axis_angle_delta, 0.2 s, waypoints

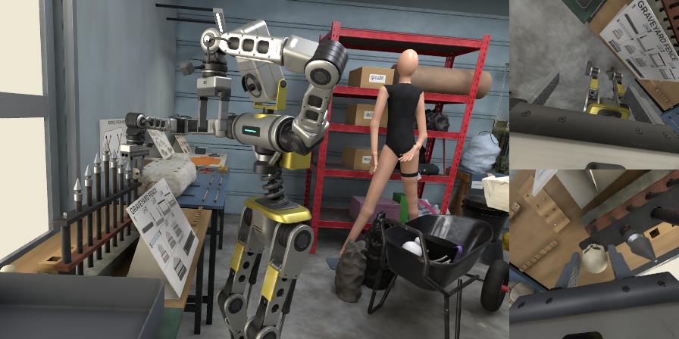R 438 -312 275, 0 0 -100, 81 58 0, 45. L 357 188 505, 0 0 -100, 0 -100 0, 110. Base. Camera 733 967 541, -55 -82 -17, -83 55 7

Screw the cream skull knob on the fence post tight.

right position: 0.0 0.0 0.0; rotation: -0.02 0.01 1.00 25.5
base: 0.0 0.0 0.0
